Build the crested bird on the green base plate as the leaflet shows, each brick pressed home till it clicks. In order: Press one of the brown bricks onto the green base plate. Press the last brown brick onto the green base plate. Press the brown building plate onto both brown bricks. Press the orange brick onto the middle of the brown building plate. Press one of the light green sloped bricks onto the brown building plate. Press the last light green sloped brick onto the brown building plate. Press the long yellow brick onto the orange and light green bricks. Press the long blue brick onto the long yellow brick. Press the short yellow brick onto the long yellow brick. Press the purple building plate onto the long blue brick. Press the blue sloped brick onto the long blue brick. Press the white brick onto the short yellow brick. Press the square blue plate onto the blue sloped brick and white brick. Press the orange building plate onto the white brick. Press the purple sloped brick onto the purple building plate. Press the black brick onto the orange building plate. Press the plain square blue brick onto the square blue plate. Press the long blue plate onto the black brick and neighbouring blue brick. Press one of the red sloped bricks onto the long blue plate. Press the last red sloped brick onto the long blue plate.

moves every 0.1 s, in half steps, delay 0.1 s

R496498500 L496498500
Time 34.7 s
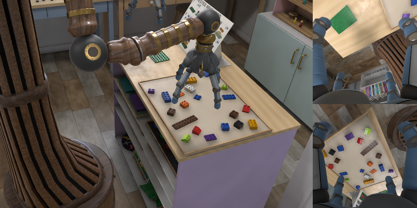C539 R548689510500600500439500580195t500390679i609500679m500609679r391500679e456624461 L496673649500600500560500420196t500610679i610500679m500390679r390500679e428610570

B500499505
B499497516
R498498501 L498500501 B499495532
B499493546
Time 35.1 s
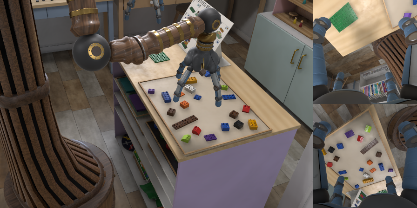C539 R550689515500600500437500578195t500390679i609500679m500609679r391500679e458624462 L493673652500600500563500422196t500610679i610500679m500390679r390500679e428610570

B499491557
B498490564
B498489568
B498489568
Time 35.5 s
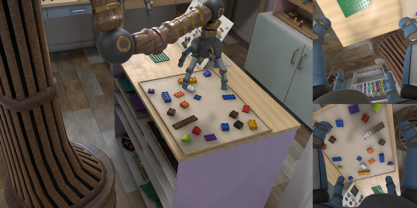C539 R556689542500600500424500565195t500390679i609500679m500609679r391500679e474624473 L476673666500600500576500435196t500610679i610500679m500390679r390500679e426610574

B499490564
B499492556
B499493544
B499495530
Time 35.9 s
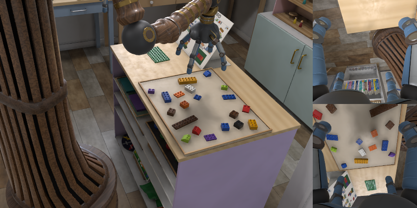C539 R557689571500600500413500549195t500390679i609500679m500609679r391500679e491624488 L455673678500600500587500450196t500610679i610500679m500390679r390500679e424610578

B500498515
hold
hold
hold
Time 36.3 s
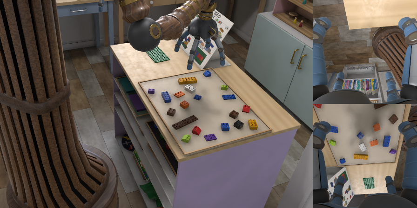C539 R557689577500600500411500546195t500390679i609500679m500609679r391500679e495624493 L451673680500600500589500454196t500610679i610500679m500390679r390500679e423610579

hold
hold
R497502499 L497504499
R497514499e503516503 L497514499e501514502
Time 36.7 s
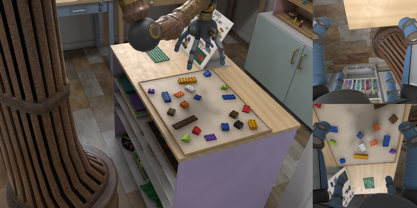C539 R557689577500600500411500546195t500390679i609500679m500609679r391500679e495624493 L451673680500600500589500454196t500610679i610500679m500390679r390500679e423610579

R497528499e503534503 L497528499e503532501
R497540499e503544503 L497540499e503542501
R497548499e502544504 L497550499e501544502
R497550499e502542504 L497552499e499544503
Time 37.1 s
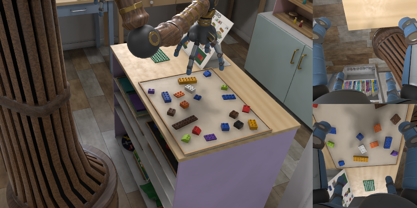C539 R557697577500600500411500546195t500390679i609500679m500609679r391500679e495630493 L451681680500600500589500454196t500610679i610500679m500390679r390500679e423616579

R496544500e503540501 L497544499e501540502
R496538500e503540501 L497538499e503538501
R497538499e502540504 L497538497e501540502
R497536499e502540504 L497538497e501540502
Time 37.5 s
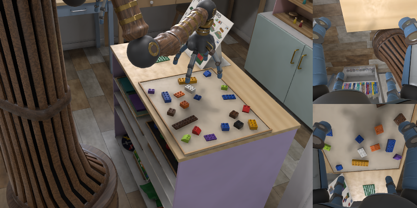C539 R557707577500600500411500546195t500390679i609500679m500609679r391500679e494639493 L451692680500600500589500454196t500610679i610500679m500390679r390500679e422626579

R497536499e503540503 L497538499e503538503
R497538499e503540503 L498538501e503538503
R497536499e503540503 L497536499e502538504
R497530499e503538503 L497532499e503538501
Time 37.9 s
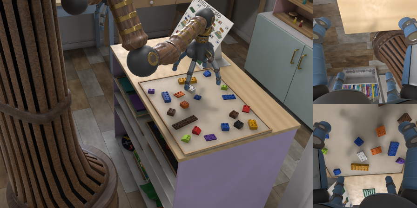C539 R557716577500600500411500546195t500390679i609500679m500609679r391500679e494649493 L451700680500600500589500454196t500610679i610500679m500390679r390500679e422635579

R497520499e505536502 L497522499e505532502
R497508499 L496508500
hold
hold
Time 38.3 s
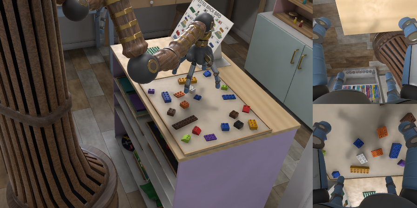C539 R557720577500600500411500546195t500390679i609500679m500609679r391500679e495656493 L451704680500600500589500454196t500610679i610500679m500390679r390500679e423641579

hold
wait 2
Ri506500498r494500498
Ri516500493r484500493
Ri524500488r476500488
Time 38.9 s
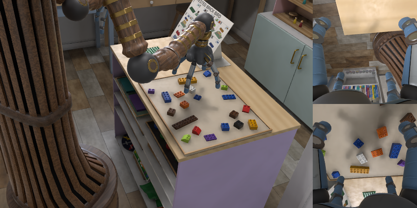C539 R557720577500600500411500546195t500390679i611500679m500609679r389500679e495655493 L451704680500600500589500454196t500610679i610500679m500390679r390500679e423641580

Ri528500482r472500482
Ri519500487r481500487
Ri513500490r487500490
hold
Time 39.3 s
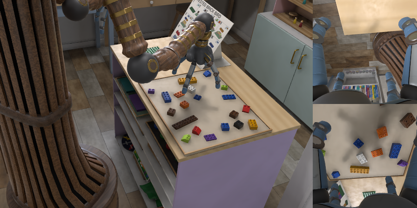C539 R557720577500600500411500546195t500390679i640500663m500609679r360500663e495655493 L450704680500600500589500454196t500610679i610500679m500390679r390500679e423641580

hold
R496498495t500503500m500498500 L485500507500496500500
R492500493t500508500m500492500 L471500518500494500500
R490500492t500512500m500488500 L459498525500492500500
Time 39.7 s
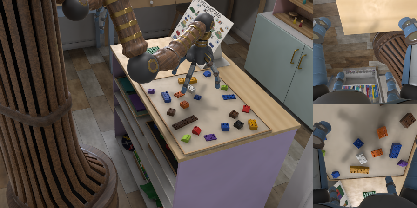C539 R557720576500600500411500546195t500392679i646500658m500608679r354500658e494655493 L449705681499600500590500456196t500610679i610500679m500390679r390500679e423642581

R486500489t500510500m500489500 L454498530500488500500
R484502485t500508500m500489500 L449500532500486500500
R483502482t500505500m500489500 L442500533500486500500
R479502479t500505500m500489500 L436498534502486499500
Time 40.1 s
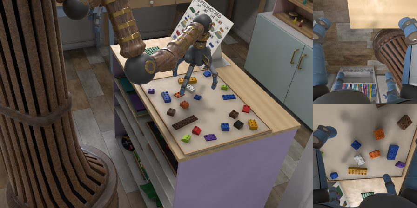C539 R555721574500600500411500546171t500404679i646500658m500595679r354500658e492655490 L440704687499600500593500463196t500610679i610500679m500390679r390500679e422642585

R476504476t500506500m500489500 L431498536502484499500
R475504474500498500500t500507500m500489500 L424500537500482500500
R477504473t500508500m500489500 L419500535500482500500
R478504475500498500500t500508500m500489500 L416500532500482500500
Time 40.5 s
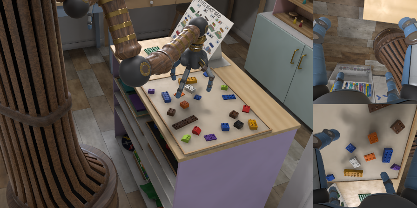C539 R550722569500600500411500545149t500412679i646500658m500581679r354500658e488654485 L425704695500600500597500474196t500610679i610500679m500390679r390500679e421643591

R476504476t500508500m500489500 L412500529500480500500
R476504476498498501500t500508500m500488500 L410500528500480500500
R476504476499496503500t500508500m500488500 L408502525500480500500
R476504476501496502500t500508500m500488500 L405516519501478502500
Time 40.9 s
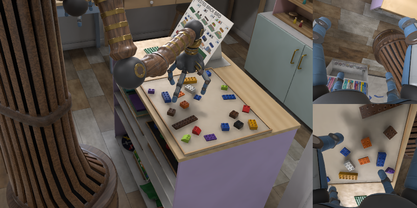C539 R545723564501600500410501544126t500422679i646500658m500568679r354500658e484652479 L406705702500600499599500489196t500610679i610500679m500390679r390500679e419645600

R477504473t500509500m500487500 L406532515501478502500
R475504474500498500500t500511500m500487500 L404552511502480499500
R476504476500496500500t500512500m500487497 L405572508502480499500
R476506476500496500500t500512500m500487491 L408590505501478502500
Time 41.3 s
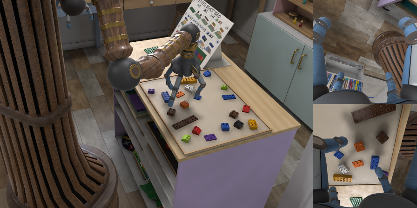C539 R540724558500600500409500542099t500434679i646500658m500553679r354500658e480649473 L386712706500600499600500506196t500610679i610500679m500390679r390500679e414648606

R476506476t500513499m500488488 L408602500501478502500
R478506475500498500500t500513499m500489487 L412610496502480499500
R478508477t500513494m500496493 L415614493502480499500
R478508475500498500500t500512491m500496496 L418616489503482501500
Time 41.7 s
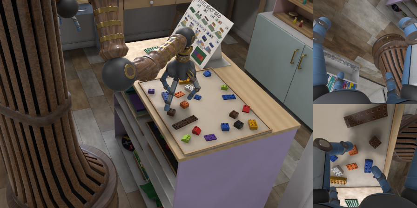C539 R536726553501600500408500540066t500450679i646500658m500536667r354500658e476646467 L366734706500600499598500522196t500610679i610500679m500390679r390500679e405654611

R476510476t500510488m500497498 L423614487503482501500
R479510479501498502500t500510491m500499500 L429608484501482502500
R484510483t500507498i498500502m500492496r502500502 L433602484500484500500
R487512486t500497503i500500499m500498500r500500499 L440594484502486499500
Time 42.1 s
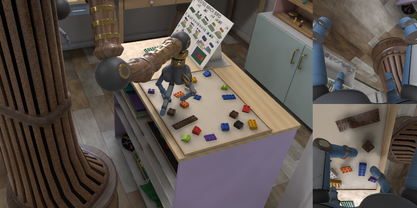C539 R531728548500600500408500539048t500465666i646500658m500532663r354500658e473643463 L349759703500600499593501536196t500610679i610500679m500390679r390500679e394658616

R490510492t500499499 L446584483503486501500
R495508494t500501495i501500499r499500499 L453572484503488501500
R497506497t500504496m500499500 L458562484502490499500
R497504499t500506496i498500502m500490494r502500502 L465550485502490499500
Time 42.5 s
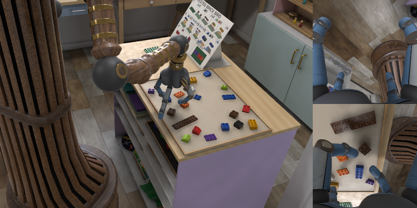C539 R529731546500600500408500538044t500466665i645500658m500530663r355500658e471642461 L336779700500600499589501546196t500610679i610500679m500390679r390500679e383662620

Rt500500499i500500501m500501500r500500501 L471538489503492501500
R497500499t500500499m500499499 L484520494
Rt500499501m500506503 L495504498
Ri501500499r499500499
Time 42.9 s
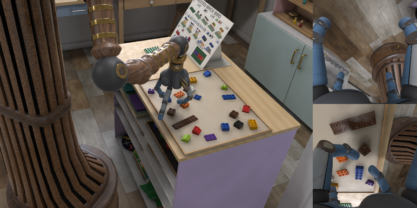C539 R529732546500600500408500538038t500469662i645500658m500527661r355500658e471642462 L330787697500600500586500551196t500610679i610500679m500390679r390500679e378663622

hold
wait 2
L497500499
R496496500
hold
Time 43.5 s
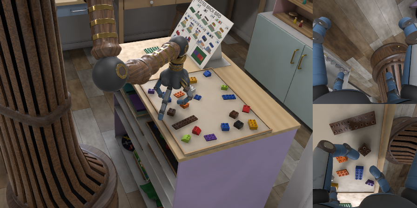C539 R529732546500600500408500538041t500469663i646500657m500530663r354500657e471642462 L330787697500600500586500551196t500610679i610500679m500390679r390500679e378663622

hold
hold
R499512498
R501528497499498498500e498510510
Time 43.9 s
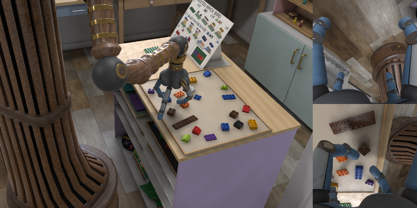C539 R529732546500600500408500538041t500469663i646500657m500530663r354500657e471642461 L330787697500600500586500551196t500610679i610500679m500390679r390500679e378663622

R502542499
R502550499
R499546498
R497536499t500501500
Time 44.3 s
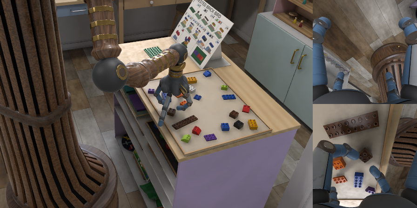C539 R530742546500600500407500538041t500469663i646500657m500530663r354500657e471645464 L330787697500600500586500551196t500610679i610500679m500390679r390500679e378663622

R497522499t500503498i498500502m500496498r502500502
R497512499t500502500i500500501m500499500r500500501
Rt500503499i498500502m500496498r502500502
Rt500500501i500500499m500501501r500500499
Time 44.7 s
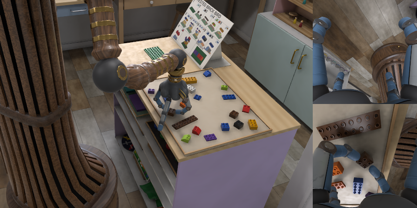C539 R529747546500600500407500538037t500472662i646500658m500528662r354500658e471646465 L330787697500600500586500551196t500610679i610500679m500390679r390500679e378663622

hold
Ri505500496r495500496
Rt500502500i505500496m500498501r495500496
Rt500508500m500492500
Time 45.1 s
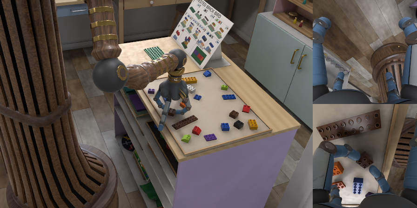C539 R529747546500600500407500538038t500472663i642500661m500529662r358500661e471646465 L330787697500600500586500551196t500610679i610500679m500390679r390500679e378663622

Rt500511500m500488500
Rt500502499m500496498
Rt500501497i498500502m500496496r502500502
Rt500504496i497500503m500493495r503500503
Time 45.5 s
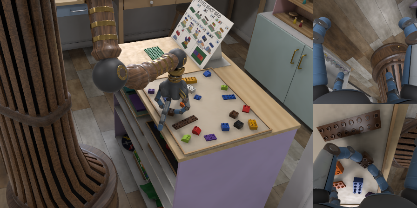C539 R529747546500600500407500538026t500477662i646500658m500523662r354500658e471646465 L330787697500600500586500551196t500610679i610500679m500390679r390500679e378663622

Rt500506498i496500503m500494498r504500503
R500494500t500505499
R498488501i498500501r502500501
R497480503i496500503m500493496r504500503
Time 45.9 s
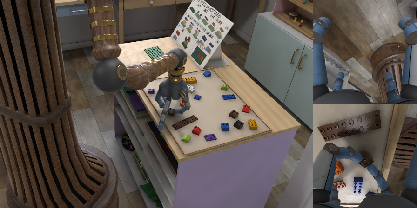C539 R530746546500600500407500538024t500479663i641500661m500523663r359500661e471646465 L330787697500600500586500551196t500610679i610500679m500390679r390500679e378663622

R496472511t500505497i496500504m500492495r504500504
R493468527500502500500i495500504m500491495r505500504
R491466548500504500500
R487470572500506500500t500507496i499500501m500490494r501500501
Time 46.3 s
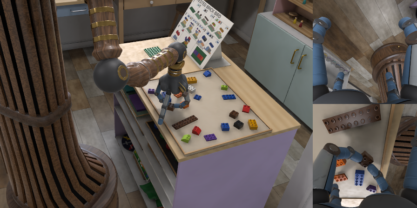C539 R529740551501600500408500539024t500479663i637500665m500523664r363500665e471646466 L330787697500600500586500551196t500610679i610500679m500390679r390500679e378663622

R484476591500510500500t500507495i497500502m500489493r503500502
R481482608500514500500
R480488619500516500500t500508494i499500500m500487491r501500500
R480492624500516500500t500509494i498500501r502500501
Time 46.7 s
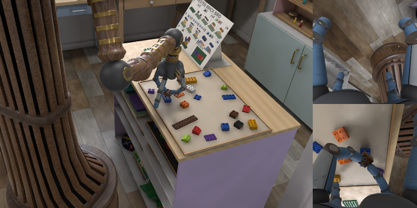C539 R525735572500600500412500547024t500479663i633500668m500523664r367500668e474655479 L330787697500600500586500551196t500610679i610500679m500390679r390500679e378663622

R478494625500518500500i497500502m500486490r503500502
R477496623500520500500
R479496622499520498500t500510492i496500502m500484489r504500502
R480496619499520498500
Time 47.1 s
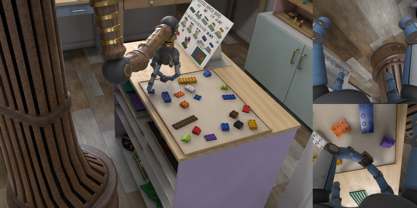C539 R521734600499600500419500559024t500479664i631500669m500523664r369500669e472667505 L330787697500600500586500551196t500610679i610500679m500390679r390500679e378663622

R479496617501520497500t500511492i497500502m500483488r503500502
R480494615501520497500
R481494612501520497500t500512491i497500502m500481487r503500502
R481496612501520497500
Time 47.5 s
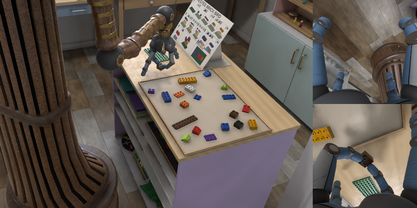C539 R517734626499600499430500571024t500479664i628500671m500523664r372500671e462672535 L330787697500600500586500551196t500610679i610500679m500390679r390500679e378663622

R484496613501520497500t500513490i497500502m500480485r503500502
R484496615501520497500 L499498498
R482496618501518497500t500514489i497500502m500478484r503500502
R482496620501518497500e474454626
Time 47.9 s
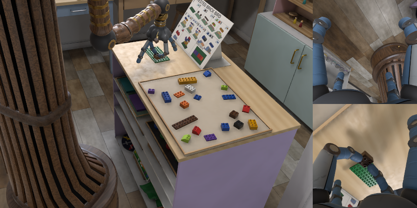C539 R512733652499600499442500581024t500479663i625500673m500523664r375500673e452668565 L330787698500600500586500551196t500610679i610500679m500390679r390500679e378663622

R483498622501518497500t500515489i498500501m500477483r502500501e483446622
R484502615501514497500e497444609
R488506602503512497500t500516487i498500501m500476481r502500501e507446592
R490512584503510497500i497500501m500475481r503500501e512452574
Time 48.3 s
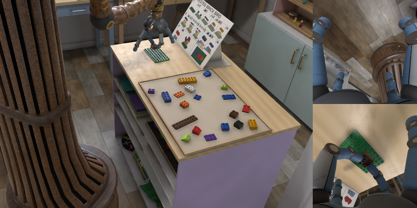C539 R508734679499600499452501588024t500479664i622500674m500523664r378500674e448657592 L330787698500600500586500551196t500610679i610500679m500390679r390500679e378663622

R492518563504506498500
R498522543502504499500t500517486i496500501m500474479r504500501
R500524524
R500522509i497500501r503500501
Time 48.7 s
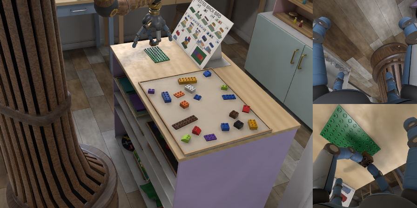C539 R506738693499600499456501590024t500479664i618500676m500523664r382500676e451648606 L330787698500600500586500551196t500610679i610500679m500390679r390500679e378663621

R502516499
R502508495
R500502496502500499500
hold
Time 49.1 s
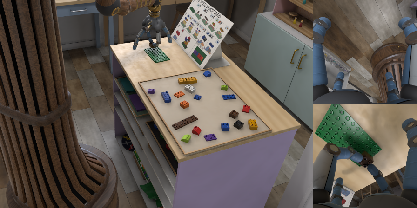C539 R506741693500600499456501590024t500479664i616500676m500523664r384500676e453647607 L330787698500600500586500551196t500610679i610500679m500390679r390500679e378663621

hold
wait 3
R502498495
hold
hold
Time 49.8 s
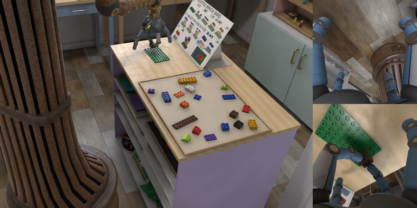C539 R506741693500600500456500590024t500479664i616500676m500523664r384500676e453647606 L330787698500600500586500551196t500610679i610500679m500390679r390500679e378663622

R501498497
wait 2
R505500491
R508502488
R505504491
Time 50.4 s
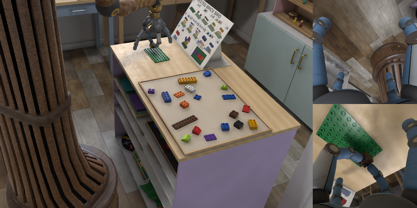C539 R507741692500600500456500590024t500479664i616500676m500523664r384500676e453647606 L330787698500600500586500551196t500610679i610500679m500390679r390500679e378663622

R503502497
R501502497
R501504497
R501508497
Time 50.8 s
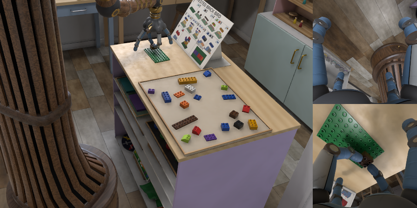C539 R508743692500600500456500590024t500479664i616500676m500523664r384500676e453648606 L330787698500600500586500551196t500610679i610500679m500390679r390500679e378663622

R499510498
R501508497
R501504497
R500504496
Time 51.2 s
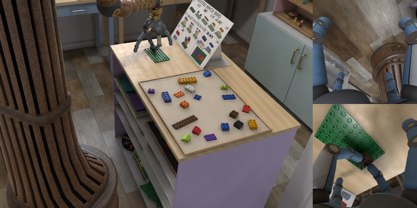C539 R508745692500600500456500590024t500479664i616500676m500523664r384500676e454647606 L330787698500600500586500551196t500610679i610500679m500390679r390500679e378663622

R498506496
R501508497
R499512498
R499516498
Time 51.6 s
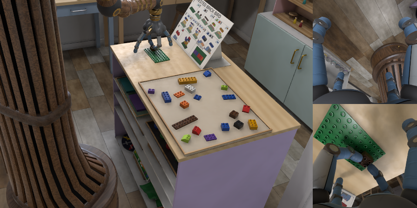C539 R508745692500600500456500590024t500479663i616500676m500523663r384500676e455647606 L330787697500600500586500551196t500610679i610500679m500390679r390500679e378663622

R501518497i499500501m500475481
R501518497
R500518496
hold
R500518496
hold
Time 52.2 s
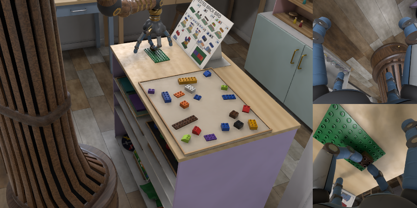C539 R508746692500600500456500590025t500478663i615500677m500522662r384500676e455647606 L330787697500600500586500551196t500610679i610500679m500390679r390500679e378663622

hold
R500510496
R500500496
R500494496
R500490496
Rm500474480
